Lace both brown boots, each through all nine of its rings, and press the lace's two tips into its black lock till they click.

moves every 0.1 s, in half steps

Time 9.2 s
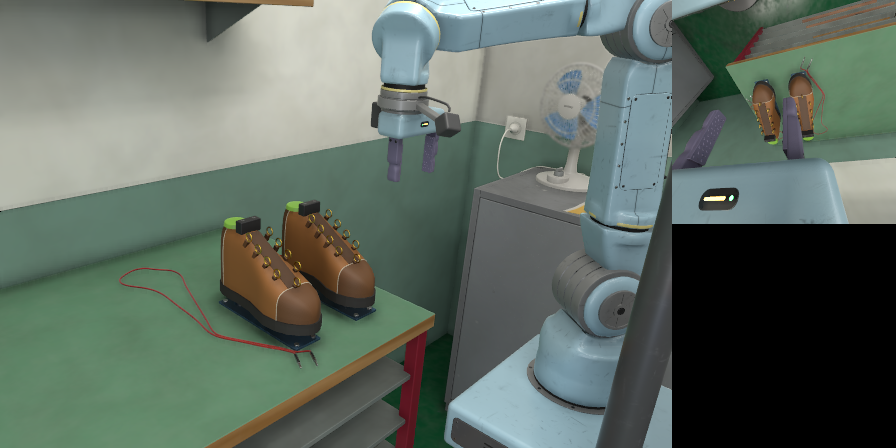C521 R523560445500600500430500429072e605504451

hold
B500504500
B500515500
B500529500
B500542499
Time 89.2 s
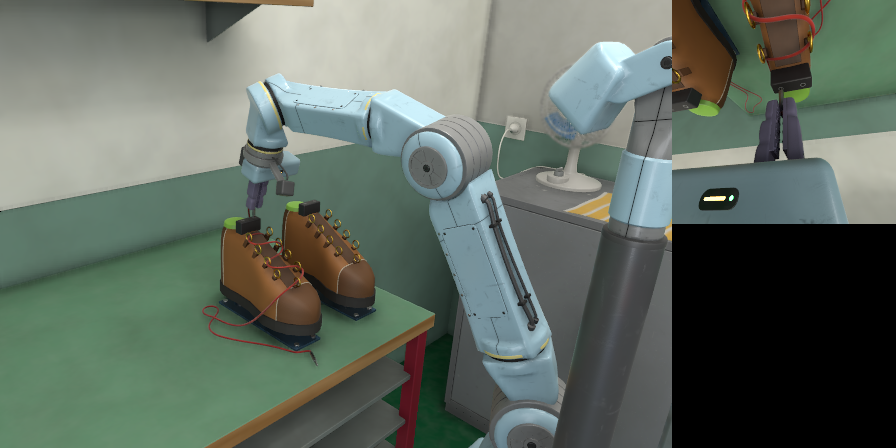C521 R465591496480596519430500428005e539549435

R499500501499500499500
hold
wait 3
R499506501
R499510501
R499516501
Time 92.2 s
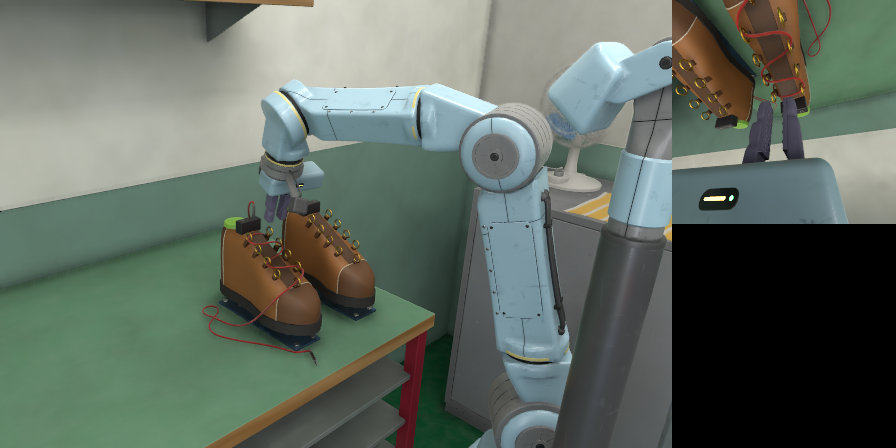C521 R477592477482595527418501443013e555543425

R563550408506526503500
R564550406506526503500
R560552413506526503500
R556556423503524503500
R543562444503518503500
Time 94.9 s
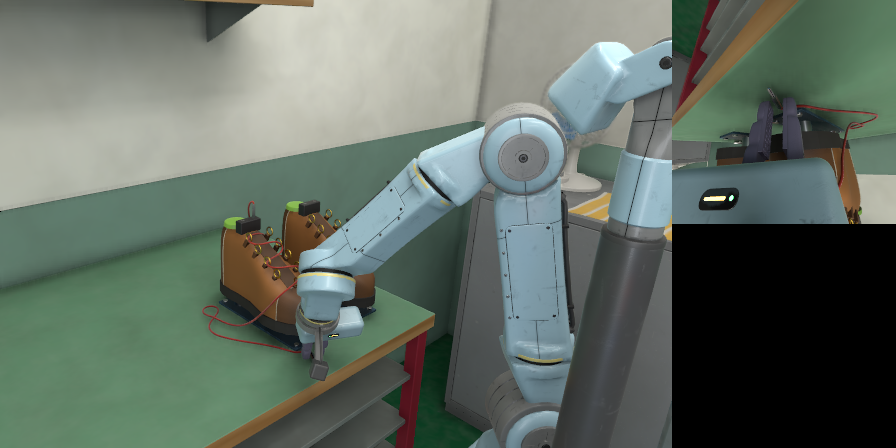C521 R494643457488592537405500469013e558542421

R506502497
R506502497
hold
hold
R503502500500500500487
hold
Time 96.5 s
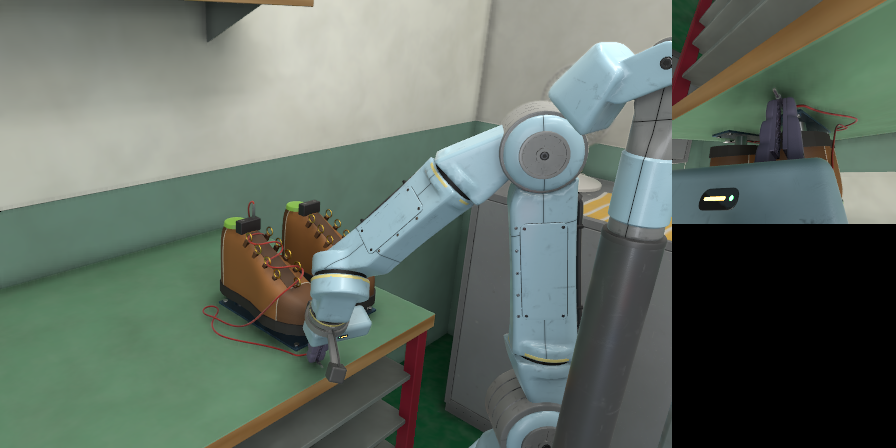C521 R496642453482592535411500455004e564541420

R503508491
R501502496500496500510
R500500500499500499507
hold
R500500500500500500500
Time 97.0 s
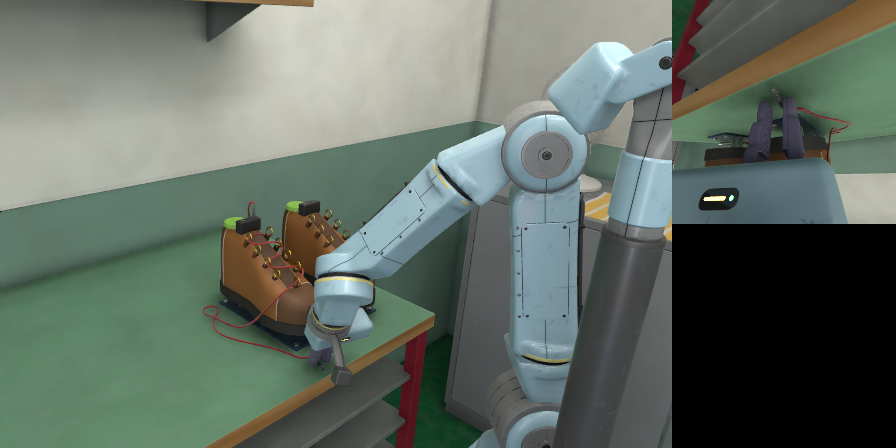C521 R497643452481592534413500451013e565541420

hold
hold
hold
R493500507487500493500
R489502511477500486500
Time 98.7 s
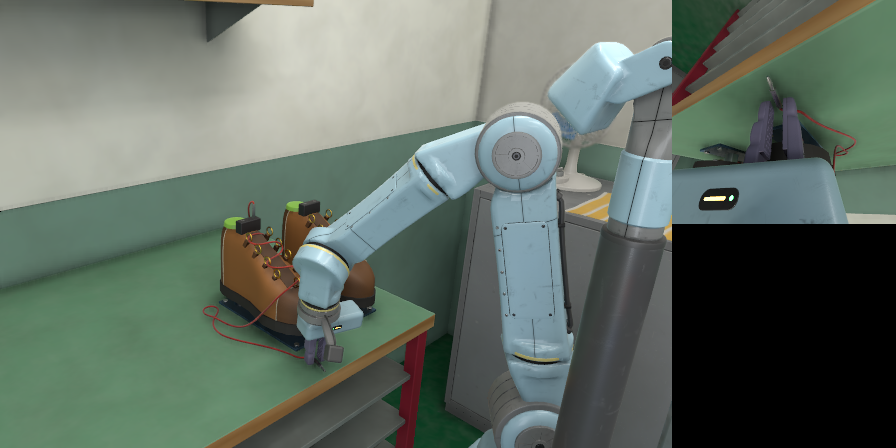C521 R496643453492599513413500451012e558542423

hold
R501502501500500500488
hold
hold
hold
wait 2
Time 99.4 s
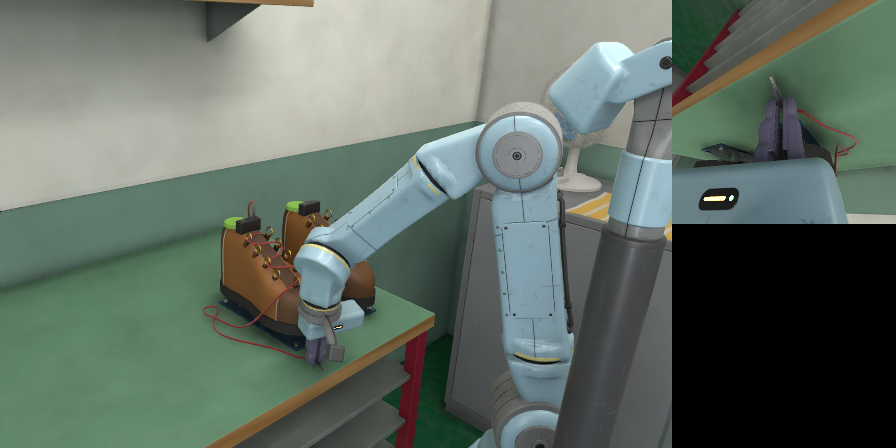C521 R496644453493599513413500451005e559542423

hold
R500502500
hold
hold
R500486500
R500468500
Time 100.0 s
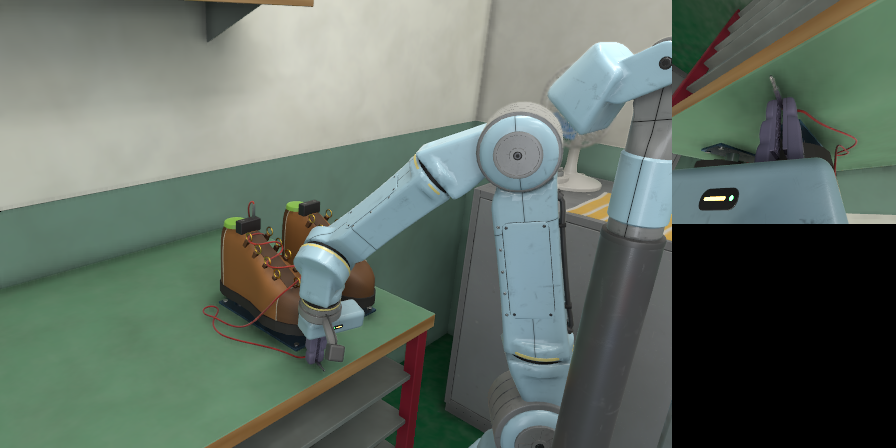C521 R496642453492599513413500451004e560542423

R500442500
R497422500
R497412500501496501500
R493412501504486501500
R482430504511462506500
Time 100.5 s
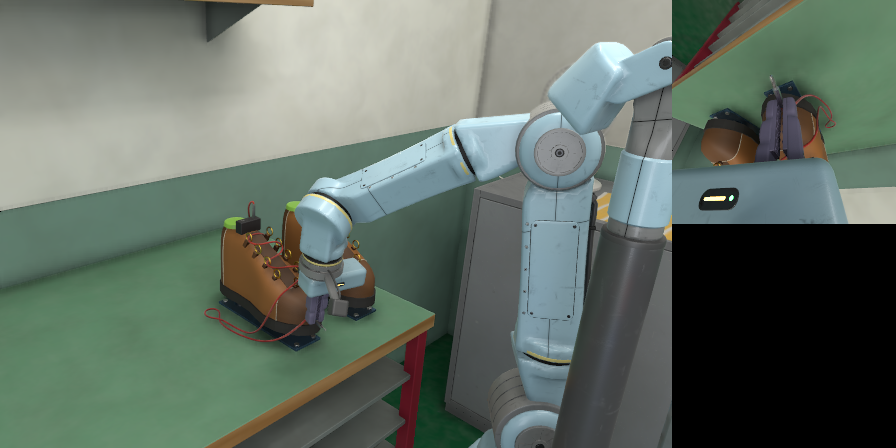C521 R495621453491599514415500447004e571540421

R469456506521438510500
R459468505527422515500
R455474503530412515500
R458480503528416514500
R460482503527422515500
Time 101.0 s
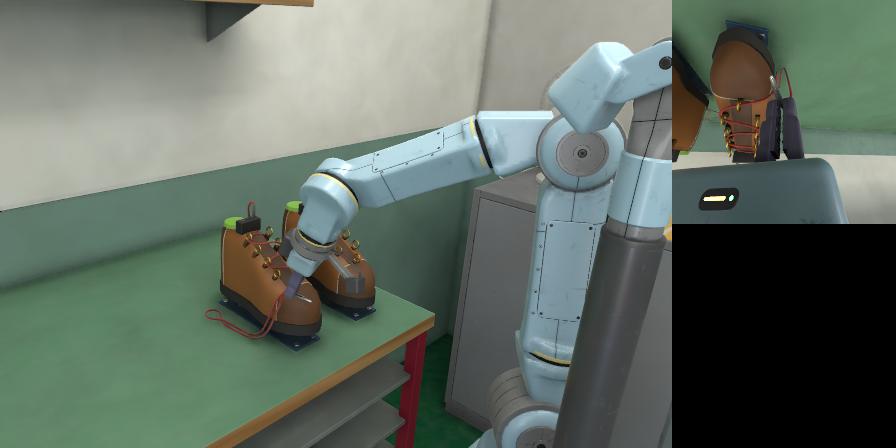C521 R485612454466591522471512405004e576540420

R466482503523430514500
R470484502521438513500
R472486500518446513500e503500511
R475488500518448510500
R475488500517448508500
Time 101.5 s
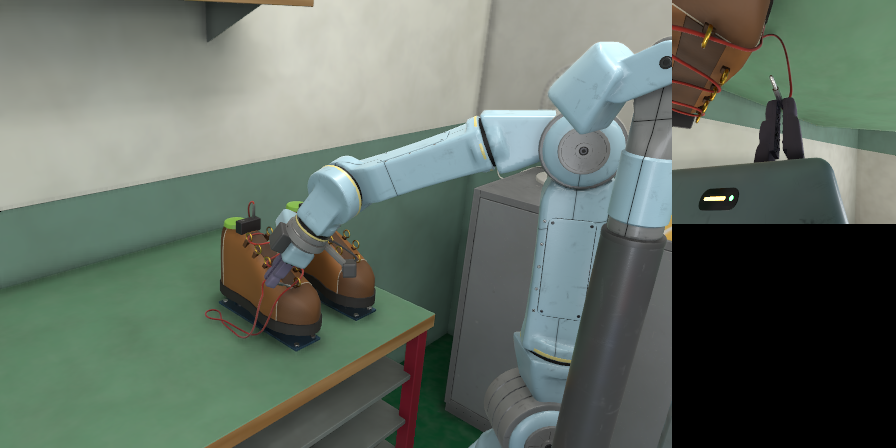C521 R476608455446583513525530408005e577540422

R477488500517450508500
R479488502517452508500
R482492504514456508500
R485498510514456508500
R493504516511466506500
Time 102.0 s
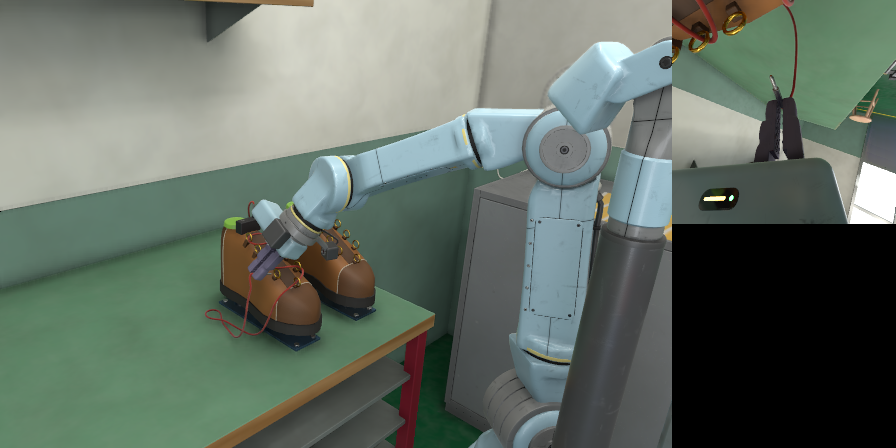C521 R471606456437577498558546433005e573540423

R504512524506482503500
R510518527
R512518523
R509512517
hold
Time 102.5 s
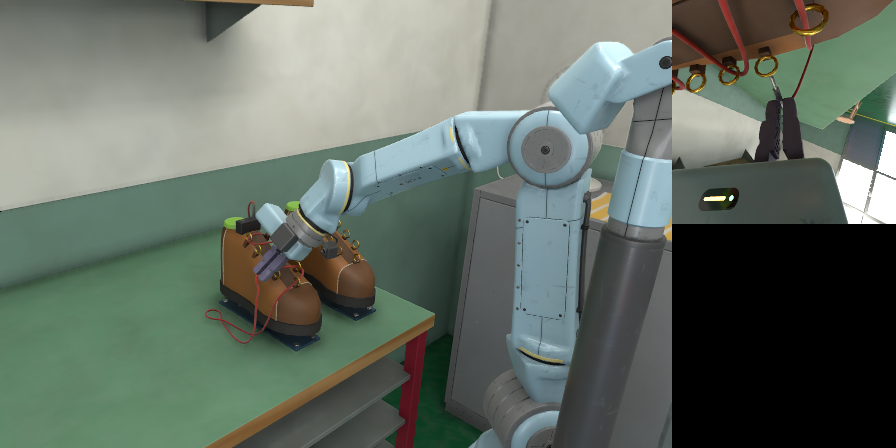C521 R473609462436577495562548439005e569540423

hold
R500500500
hold
hold
hold
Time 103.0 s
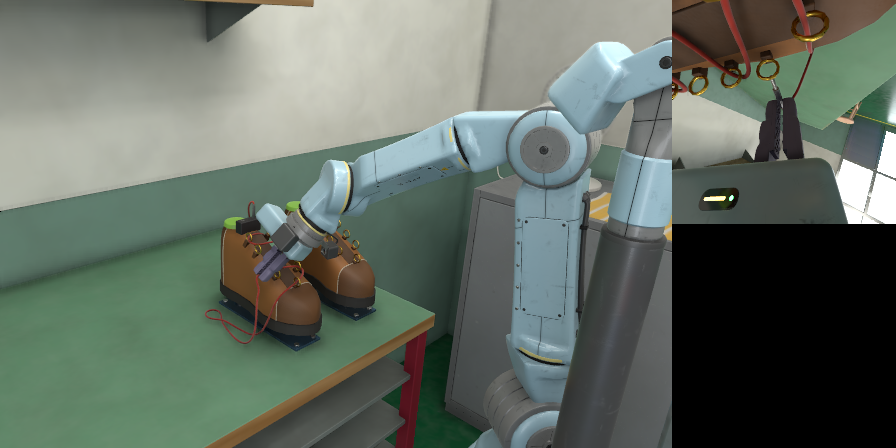C521 R473609462436577495562548439005e569540423

hold
hold
R501502504503502497500
R504504507506504494500
R506506508508504491500
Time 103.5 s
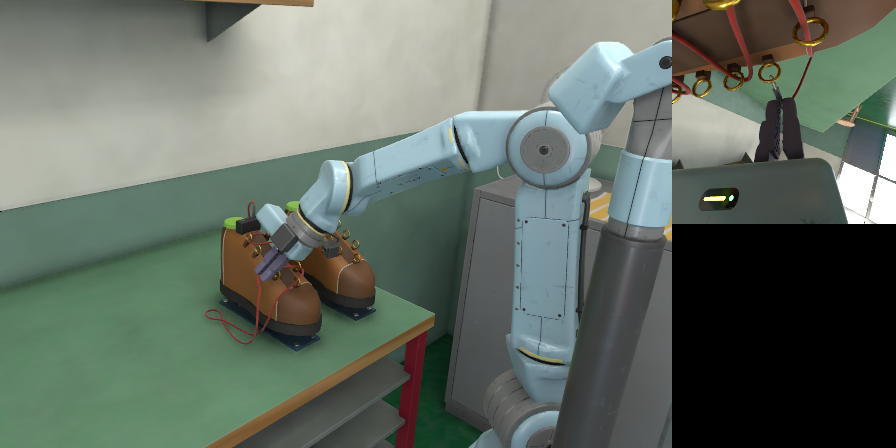C521 R473610463438578498563548439005e569540423

R504510510517510486500
R502512510521516481500
R502508510521516481500
R503506511517512483500
R504506510513510487500
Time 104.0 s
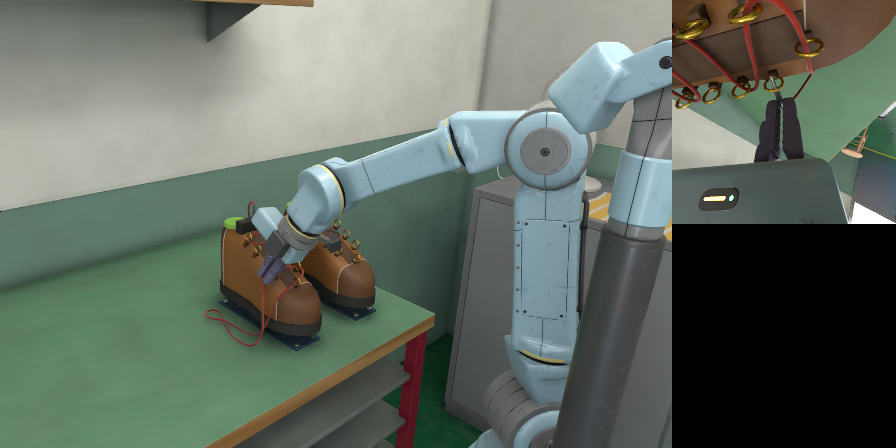C521 R474612465451586518563548439005e567540422

R506504511508506491500
R509500508504504496500
R509500508
R507500507
R506502508
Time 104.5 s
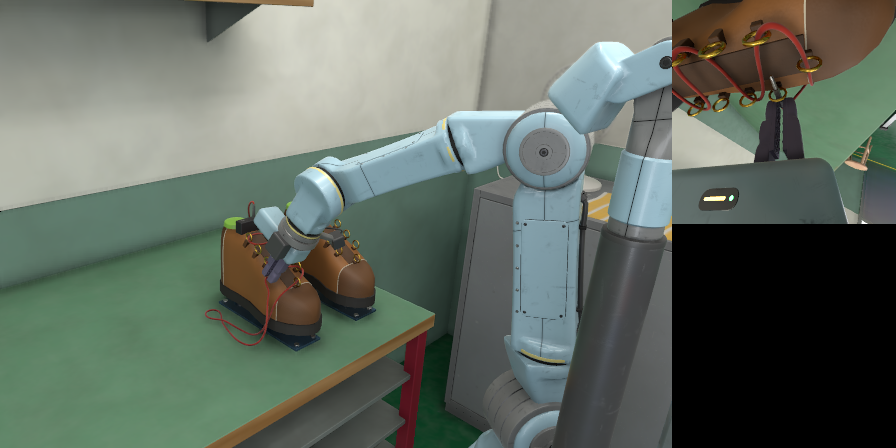C521 R476613468456587523563548439005e567540422

hold
hold
hold
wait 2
R501500501500500500510
R503500500500500500506
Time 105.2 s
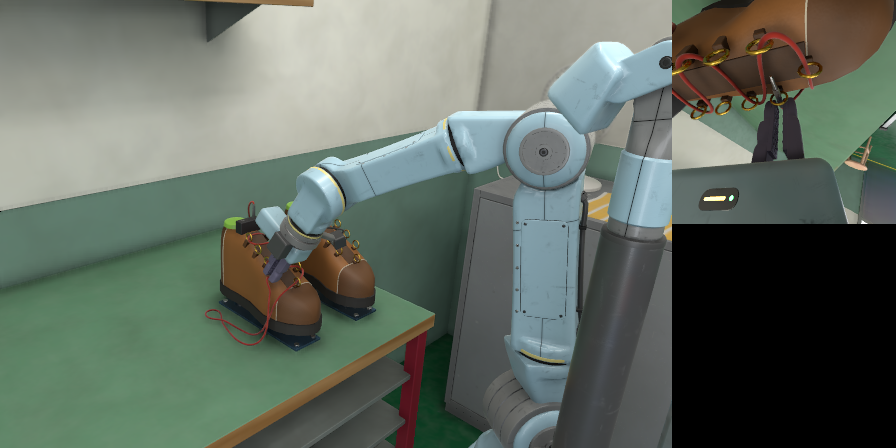C521 R477613469456587523563548439011e568540422

hold
R500500500
R503496497504502496509
R507486490511508489500
R513478490515514487500
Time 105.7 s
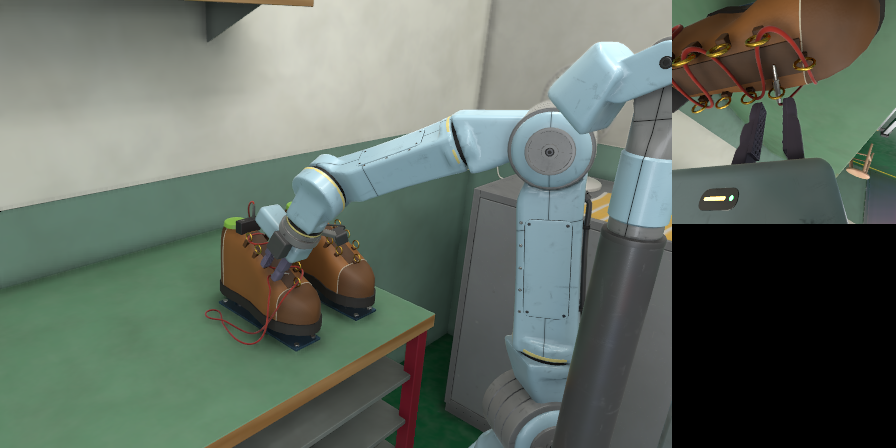C521 R478612468460587527563548439021e569540422

R526486505496536504500
R540504522472554529500
R524524527473540530500
R499536518486514517500
R489528511497500506500
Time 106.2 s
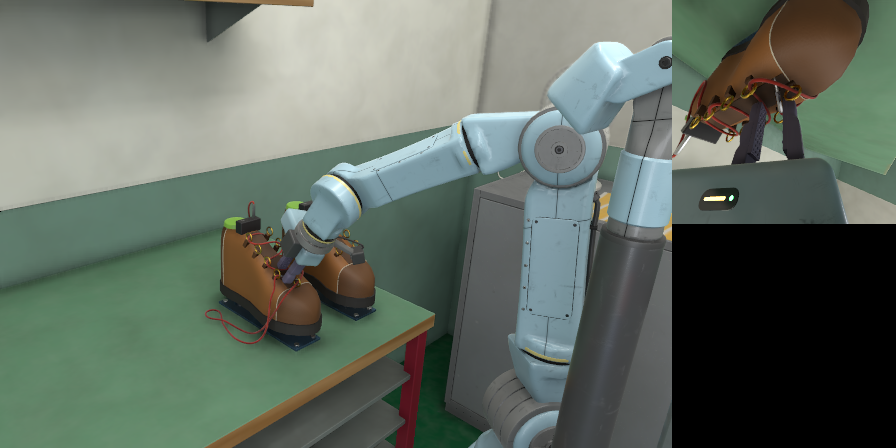C521 R482615472456585528535545418021e573540423

R497508506501496501493
R500498503506486494500
R496496504511474489500
R493494507515464484500
R493494507518460481486
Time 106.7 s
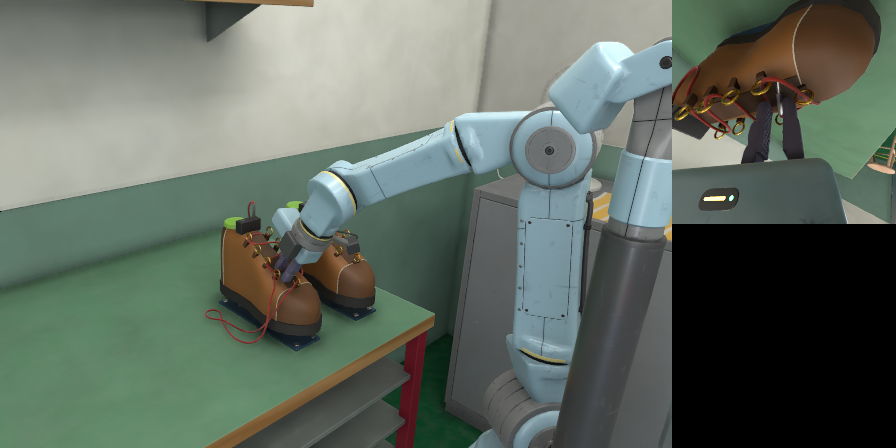C521 R481614473457587526556548432012e570540423

R494494506513472487500
R499498501504490496500
R500500500
hold
hold
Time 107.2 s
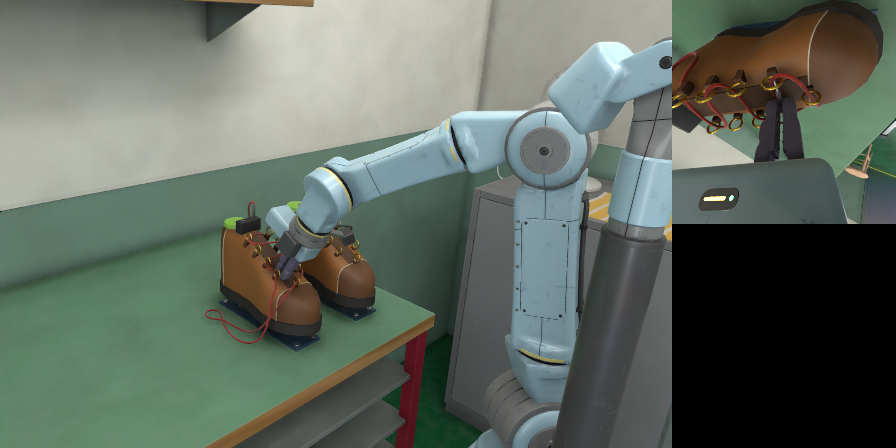C521 R481614474459587526563548439005e568540423

R501500499507514493500
R503498497514528483500
R506496497517534480500
R504494499517534480500e464504479
R504494499522532474500
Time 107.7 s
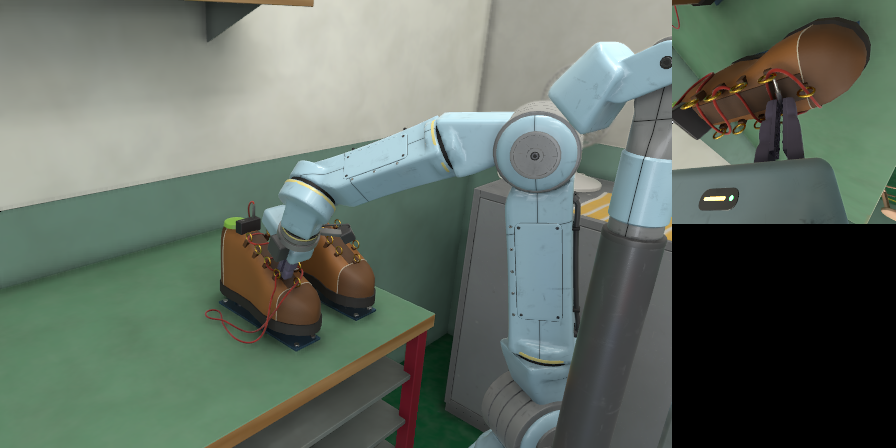C521 R482613473481587545553547430005e563541420

R503494497528528466500
R507492501528524466500
R511490503522522469500
R511482500514514480500
R506472500504502493500
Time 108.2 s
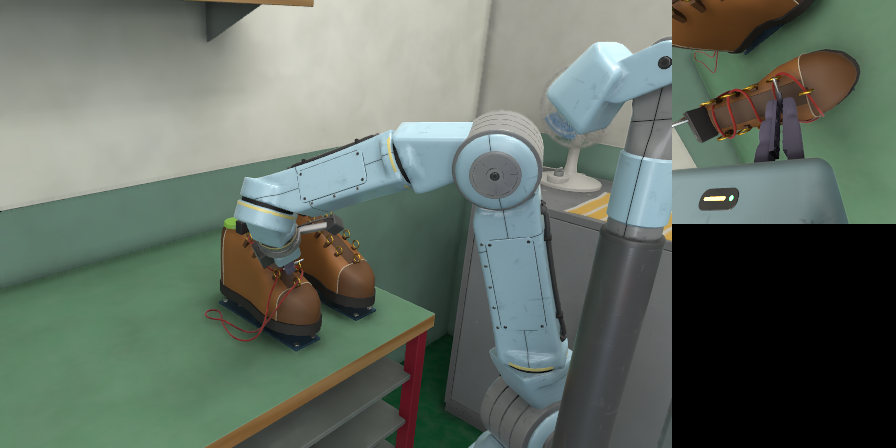C521 R484609473512577562552548430005e550544413

R486460517489494497500
R459452539474490495500
R447450549469488495500
R448450547467488496500
R451454541467488496500
